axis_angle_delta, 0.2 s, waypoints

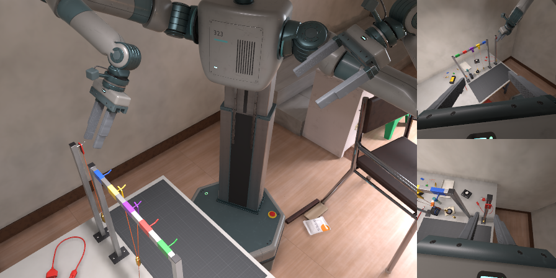R 605 -257 417, 50 -24 -83, -43 -90 0, 44. L 426 295 628, 43 -66 -61, -83 -56 1, 128. Base. Camera 1194 354 1089, -70 -30 -65, -39 92 0

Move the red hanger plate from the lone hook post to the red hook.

right position: -0.1 0.2 -0.2
left position: 0.0 0.0 0.0; rotation: 0.61 -0.79 -0.03 0.1
base: 0.0 0.0 0.0
